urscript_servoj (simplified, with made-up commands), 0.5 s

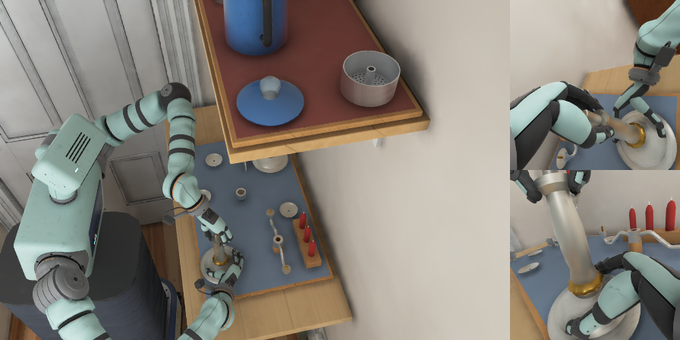R joints 50 64 -47 108 134 -38 16, 474 -83 35, -41 76 -50, 86 51 7, 81, tips 13 -7 102, 20 89 104, 5 90 105. L joints 127 39 -87 107 99 -75 96, 472 -82 165, 0 0 -100, -87 49 0, 23, tips 17 -21 104, 20 -58 105, 5 -57 105. Torso joints 166. Base. Camera 571 -737 1273, 1 63 -78, 100 -5 -3
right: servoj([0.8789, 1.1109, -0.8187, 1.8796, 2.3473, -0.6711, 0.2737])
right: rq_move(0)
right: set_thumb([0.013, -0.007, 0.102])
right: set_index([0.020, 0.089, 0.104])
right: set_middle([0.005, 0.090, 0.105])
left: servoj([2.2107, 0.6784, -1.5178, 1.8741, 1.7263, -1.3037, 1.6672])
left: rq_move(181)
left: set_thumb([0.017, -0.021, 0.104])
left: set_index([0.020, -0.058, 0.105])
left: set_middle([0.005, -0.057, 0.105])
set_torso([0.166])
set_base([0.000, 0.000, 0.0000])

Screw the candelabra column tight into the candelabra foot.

right: servoj([0.8796, 1.1098, -0.8207, 1.8767, 2.3486, -0.6753, 0.2740])
right: set_thumb([0.010, -0.006, 0.102])
right: set_index([0.020, 0.089, 0.105])
right: set_middle([0.004, 0.086, 0.105])
left: servoj([2.2151, 0.6754, -1.5222, 1.8721, 1.7288, -1.3093, 1.6819])
left: rq_move(172)
left: set_thumb([0.016, -0.020, 0.104])
left: set_index([0.020, -0.059, 0.105])
left: set_middle([0.005, -0.059, 0.105])
set_base([0.000, 0.000, -0.0003])
